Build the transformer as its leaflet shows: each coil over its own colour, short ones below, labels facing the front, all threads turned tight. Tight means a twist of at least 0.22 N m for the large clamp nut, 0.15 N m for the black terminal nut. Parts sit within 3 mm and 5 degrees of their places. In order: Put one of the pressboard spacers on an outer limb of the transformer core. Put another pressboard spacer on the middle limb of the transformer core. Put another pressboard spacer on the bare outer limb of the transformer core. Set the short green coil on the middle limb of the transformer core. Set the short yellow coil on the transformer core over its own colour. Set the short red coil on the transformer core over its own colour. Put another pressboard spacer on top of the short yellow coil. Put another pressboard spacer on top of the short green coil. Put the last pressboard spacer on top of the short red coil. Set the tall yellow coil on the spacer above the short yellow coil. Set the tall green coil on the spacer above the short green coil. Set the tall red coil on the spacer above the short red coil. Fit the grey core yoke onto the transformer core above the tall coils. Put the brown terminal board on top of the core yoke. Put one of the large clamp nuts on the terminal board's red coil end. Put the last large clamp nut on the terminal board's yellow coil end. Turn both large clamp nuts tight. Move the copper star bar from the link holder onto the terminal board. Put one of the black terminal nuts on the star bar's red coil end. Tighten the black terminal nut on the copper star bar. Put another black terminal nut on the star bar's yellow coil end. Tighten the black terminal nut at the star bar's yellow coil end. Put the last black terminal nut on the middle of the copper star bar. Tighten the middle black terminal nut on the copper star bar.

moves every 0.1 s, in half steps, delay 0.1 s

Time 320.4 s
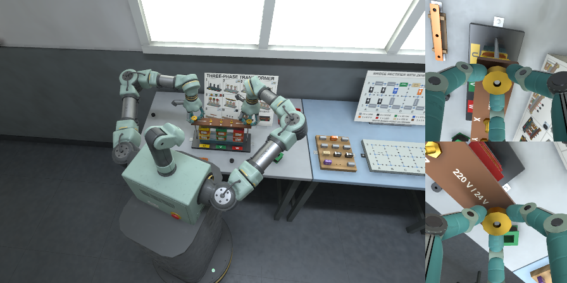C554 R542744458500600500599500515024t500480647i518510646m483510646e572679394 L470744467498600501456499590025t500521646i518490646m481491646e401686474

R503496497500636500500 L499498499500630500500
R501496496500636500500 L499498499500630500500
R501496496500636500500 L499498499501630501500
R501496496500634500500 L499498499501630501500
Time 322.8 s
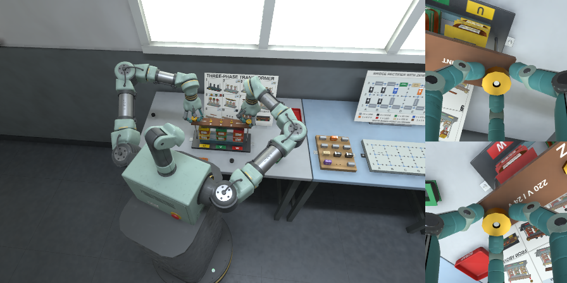C554 R542745458500600500475500597034t500475647i522513647m478512647e575694396 L470745467500600498424499435032t500525646i521489646m479488646e401673470

Lt500502501i502498501
R500498497500474500500 L500498497500474500500i502498501m498498501
R498498496500428500500 L497498497500428500500
R498496496500388500500t500501500 L497498497501388501500
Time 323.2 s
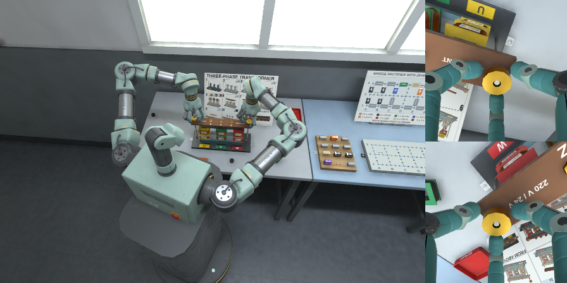C554 R542745458500600500470500595039t500472647i523514647m476514647e575694396 L471745467500600498427499432037t500527646i523487646m477487646e401673470

R497496497500368500500 L497498497500370503500
R500498497500364500500 L499496499500366503500
R500498497500364500500 L499496499501366501500
R500498497500364500500 L499496499501366501500
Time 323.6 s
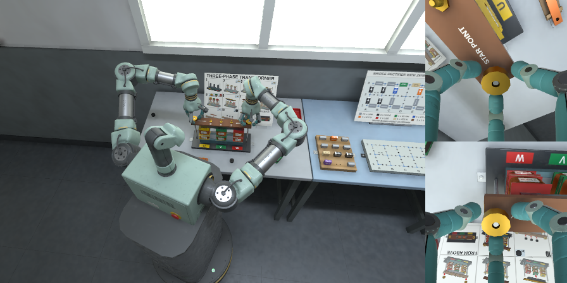C554 R542745458500600500412500547038t500473647i524514647m476514647e575690395 L470745467500600499495499400038t500527647i524487647m476486647e401675471

R499496499501364499500 L498498496500366500500
R497496497500364500500 L500498497500364500500
R500496497500364500500 L497498497501364501500e503506503
R500498497500364500500 L499496499500366503500
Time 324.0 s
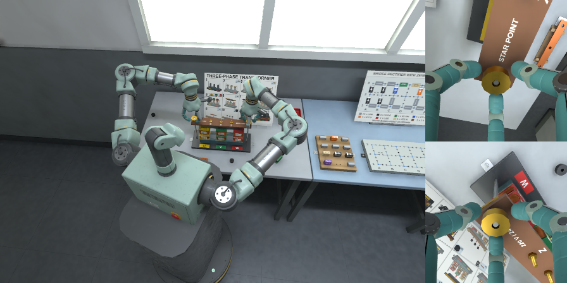C554 R542745458500600500407500463038t500473647i524514647m476514647e574686395 L470745467500600499573499431038t500527647i524487647m476486647e400677471

R500498497500364500500 L500496497501366501500
R500498497503364500500 L500498497500366500500
R500498497500366500500 L498498496500366500500
R500496497500366500500 L498498496500366500500
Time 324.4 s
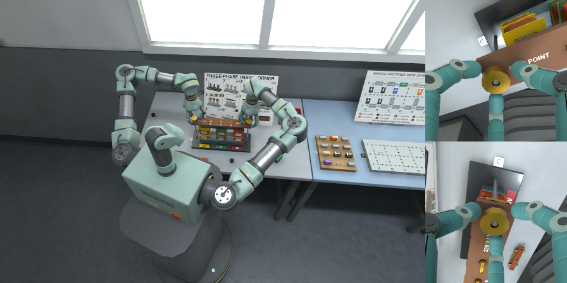C554 R542745458500600500469500405038t500473647i524514647m476514647e573683394 L470744467500600500599500511038t500527647i524487647m476486647e400678472

R499496499500364500500 L500498497501366501500
R499498499503364500500 L500498497500366503500
R500498497501364499500 L500498497499366501500
R501496499501364499500 L500496497500364500500
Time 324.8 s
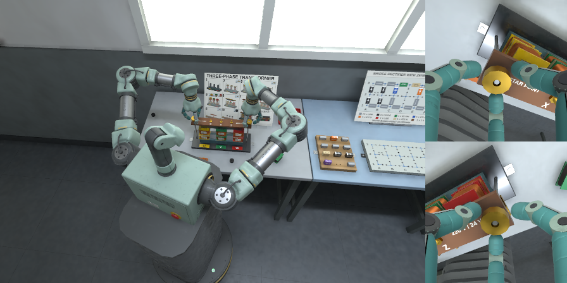C554 R542745458500600500553500415038t500473647i524514647m476514647e573681394 L470744467500600500556500583038t500527647i524487647m476486647e400681473

R499496499500364500500 L499498499500364500500
R499498499500364500500 L499498499501366501500
R499498499500364500500 L500498497501366501500
R499498499500364500500 L500496497500366500500
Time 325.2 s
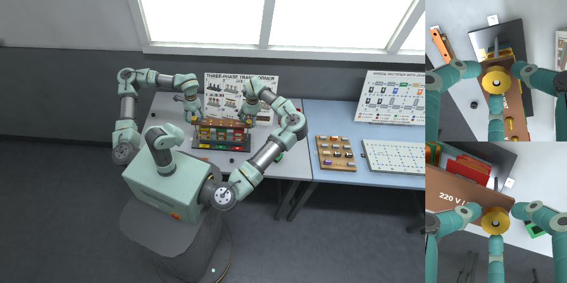C554 R542744458500600500599500486038t500473647i524514647m476514647e572679394 L470744467500600500473500596038t500527647i524487647m476486647e400685474

R499496499500364500500 L500496497500366500500
R497498497501364499500t500506500i495497500m504498500 L499498499500366500500t500495500i495502500m505503500
R497498497501364499500 L499498499500366500500
R500498497500390500500t500506500i495497500m504498500 L500498497500390500500t500495500i495503500m505503500
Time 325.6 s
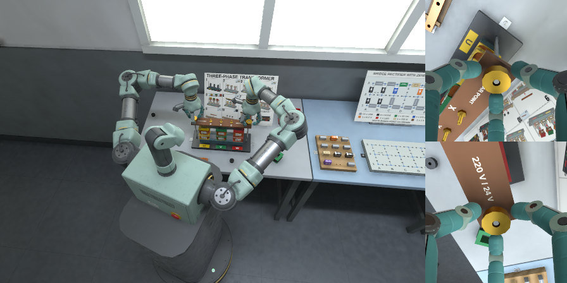C554 R542744458500600500574500567036t500474647i523513647m477513647e571677394 L470744467500600500409500542037t500526647i523487647m477487647e400689475

R500496497500438500500t500505500i495497500m504497500 L500498497500436500500t500495500i495503500m505503500
R500496497500504500500t500501499m504497500 L500498497500504500500t500498499i496502498m504502498
R500498497500570500500t500504498i496497498m503498499 L499498499500570500500t500493497i490505495m510506495
R500498497500614500500t500509496i490494495m509495496 L499498499500614500500t500489494i485508491m515509491e500472494
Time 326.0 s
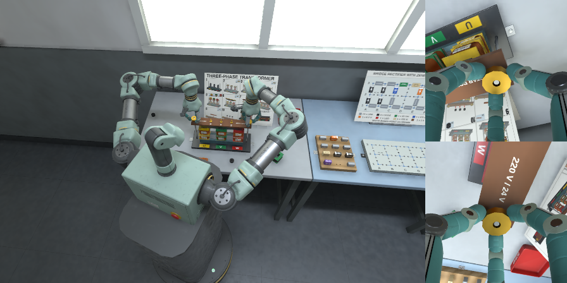C554 R542744458500600500537500593027t500478648i519511648m481511647e571676394 L470744467500600500400500498027t500522647i519489647m481489647e401691475

R500498497500634500500t500514494i483492491m514492492 L499496499500632500500t500488494i485510491m516509491
R500498497500638500500t500515493i481491490m515491491 L499496499501636499500
R501498499500640500500m514491492 L500496497501638499500t500489495i486510492
R501496499500640500500t500514494 L500496497500638500500
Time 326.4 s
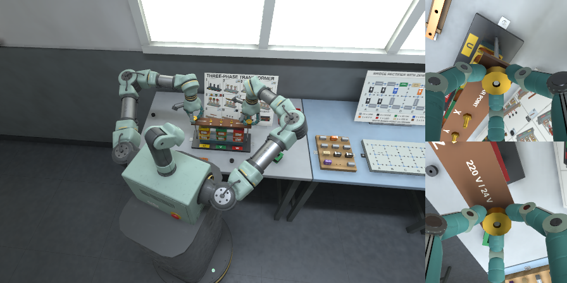C554 R542745458500600500592500540025t500480647i519509647m483510646e571677394 L470744467500600500428500569025t500520646i518489646m482490646e400687474

R503496497500638500500 L500496497501638501500
R501496496500638500500i482492490 L500496497501638501500
R501496496500638500500 L500496497500638500500
R501496496500640500500 L500496497500638500500
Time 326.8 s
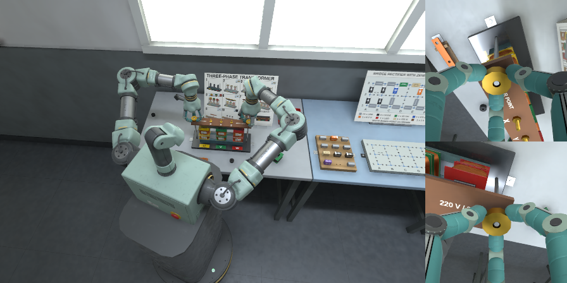C554 R542745459500600500589500454025t500480647i518509647m482510646e572679394 L470745467500600500508500600025t500520646i518490646m482490646e400683473

R501496496500640500500 L500496497500638500500
R500496494500640500500 L500496497501638499500
R500496494500638500500e504522504 L500496497500638500500
R500496494500638500500 L500496497500636500500
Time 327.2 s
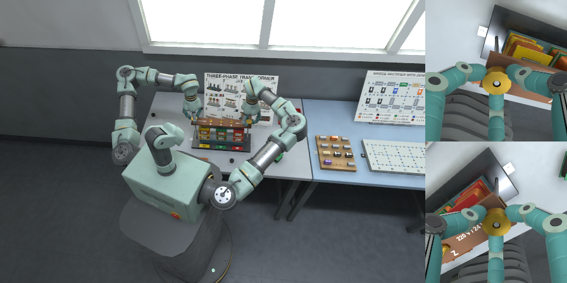C554 R542745459500600500519500402025t500480647i518509646m482510646e573681394 L470745467500600500582500557025t500520646i518490646m482490646e400680472

R500496494500638500500 L500496497500636500500
R498496493500640500500i483493491 L498496496501638499500
R497496494500640500500 L498496496500638500500
R497496494499640501500 L498496496500638500500
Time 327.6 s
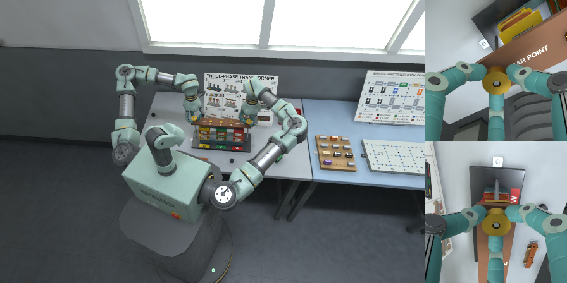C554 R542745458500600501436501423025t500480647i517509646m482510646e574685394 L470745467500600500596500473025t500521646i518490646m482490646e400677471

R497496494499638501500 L500496497500638500500
R498496496499638501500 L498496496500638500500
R497496497500638500500 L498496496500638500500
R497496497500638500500 L498496496500638500500
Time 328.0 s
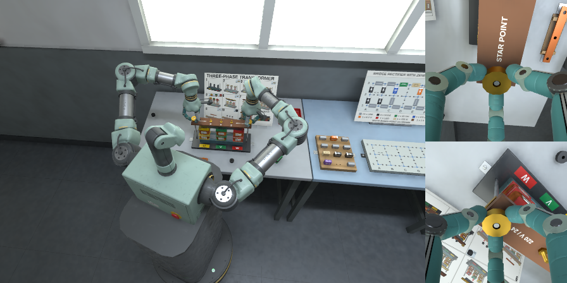C554 R542745458500600500400500502025t500480647i517510646m481510646e575688395 L470745467500600500540500408025t500521646i518490646m482490646e401675471

R497496497500638500500 L499496499500638500500
R497496497500640500500t500507497i491496496m508495496 L499496499500638500500t500494498i493505497m508504497
R499496499501640501500t500499500i499500500m500499500 L499496499500636500500t500499500i499500500m501500500
R499496499501612501500t500498500i501500500m499500500 L499496499501610499500t500501500i501499500m499499500
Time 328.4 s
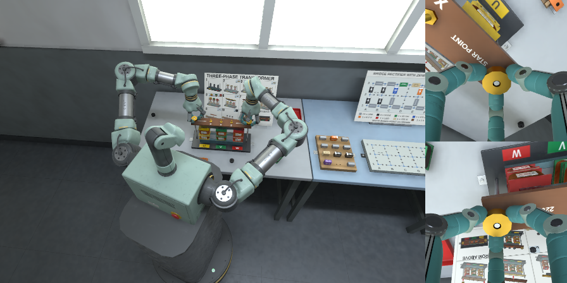C554 R542745458500600500439500579025t500480646i518511646m482511646e575692396 L471745467500600500454500411025t500521646i518490646m482490646e401674470

R499496499500564500500t500497500i502501500m497501500 L499496499500564500500t500503500i502499500m498499500
R499498499500524500500t500497500i502502500m497502500 Lt500504499i503499499m497498499
Rt500495500i503503499m495502500
Rm497502500 L500498497i502499500m497498500
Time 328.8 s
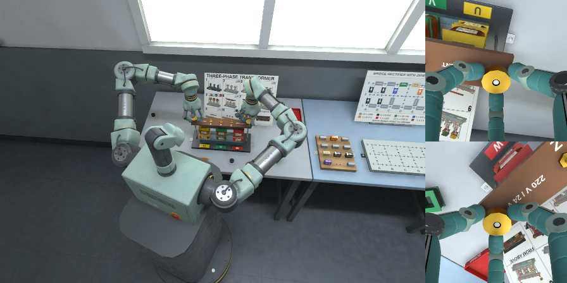C554 R542745458500600500485500599031t500477647i521511647m479512646e575694396 L470744467500600500417500444031t500524646i520488646m480489646e401673470

Rt500497500 Lt500501501i502499501
Ri502501500 Lt500501501i502499501
Lt500501501
R497496497 Li501499500m499499500
Lt500501500
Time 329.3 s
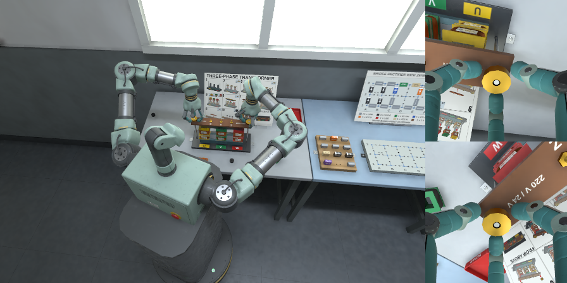C554 R542745458500600500485500599039t500473647i524514646m476514646e575695396 L470744467500600500417500444038t500527647i523487647m477486646e401673470

hold
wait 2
R499498499500450500500 L499498499501452499500e503498500
R499498499500400500500 L499498499501402499500
R498496496501368499500 L497498497500370500500
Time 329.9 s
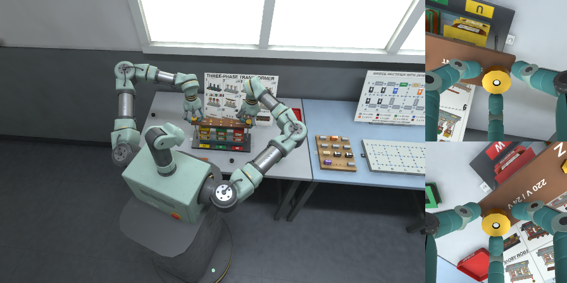C554 R542745458500600500468500595039t500473647i524514646m476514646e575694396 L470745467500600500428500431039t500528646i524486646m476486646e401672470

R498496496501364499500 L497498497500364500500
R500498497500362500500 L499498499500362500500
R499498499500362500500 L499498499500360500500
R499498499501362499500 L500498497500360500500
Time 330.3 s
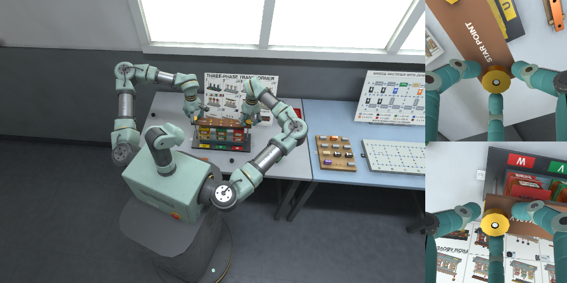C554 R542745458500600500407500536039t500473647i524514646m476514646e575690395 L470745467500600500507500400039t500528646i524486646m476486646e401674470

R500496497501362499500 L500496497500362500500
R500498497501362499500 L498496496500362500500
R500496497500362500500 L497498497501362499500
R500498497500360500500 L497500497501362499500
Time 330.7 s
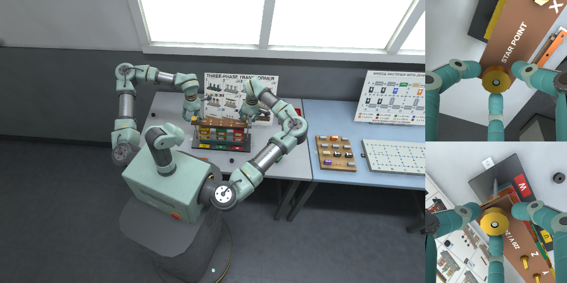C554 R542745458500600501413500450039t500473647i524514646m476514646e574686395 L470744467500600500582500443039t500528646i524486646m476486646e401676471

R500498497501360499500 L499498499500362500500
R500498497501362499500 L500496497500362500500
R500496497501362499500 L500498497500362500500
R500496497500362500500 L500498497500362500500
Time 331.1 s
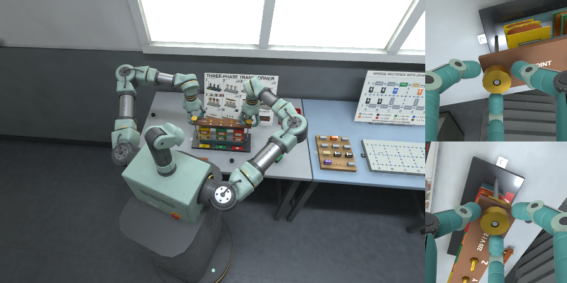C554 R542745458500600500485500401039t500473647i524514646m476514646e574683394 L470744467500600500596500528039t500528646i524486646m476486646e400679472

R499496499500360500500 L500498497500362500500e504512504
R499498499500362500500 L500498497500362500500
R499498499501362499500 L500498497500362500500
R500498497501362499500 L500498497500362500500
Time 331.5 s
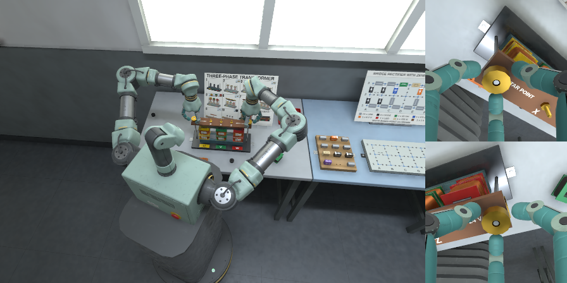C554 R542745458499600500567500426039t500473647i524514646m476514646e572680394 L470745467500600500539500592039t500528646i524486646m476486646e400681473

R500498497501360499500 L500498497500362500500
R499498499500360500500 L499498499500362500500
R499498499500362500500 L499496499500362500500
R499496499500362500500 L500498497500362500500
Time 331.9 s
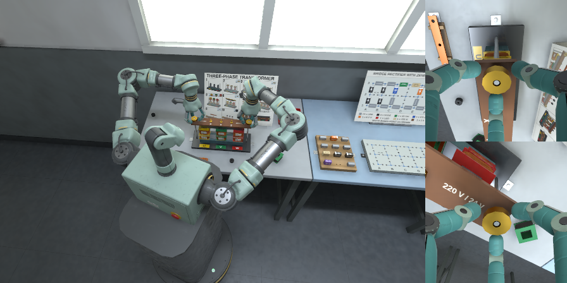C554 R542745458500600500600500507039t500473647i524514646m476514646e572678394 L470745467500600500453500588039t500528646i524486646m476486646e400685474

R499496499500362500500t500505500i497498500m503498500 L500498497500362500500t500496500i497502500m503502500
R497496497500362500500i492495500m508495500 L500498497500362500500t500495500i496502500m508505500
R497498497500370500500t500505500m504498500 L499496499500370500500i496502500m505503500
R500498497501410499500t500505500i496498500m504498500 L499498499500412500500t500495500i496502500m504502500
